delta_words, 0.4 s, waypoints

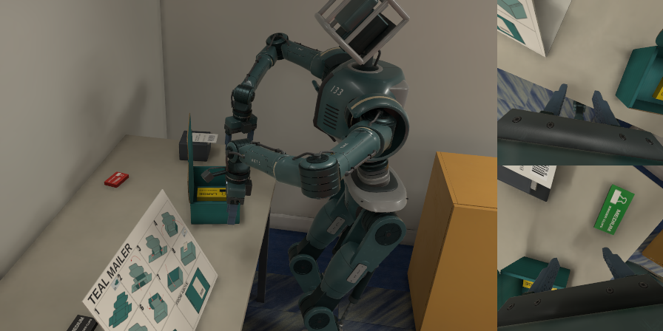R -10 877 1694, -7 100 4, 83 3 55, 81. L -25 850 1217, -11 99 0, -7 -1 100, 48. Base. Camera 986, 1 49 87, 100 -3 0

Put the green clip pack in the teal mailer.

R right 34 down 3 away 89 tipnear 3 cw 29 tipright 3 open 9 L right 0 B500500500
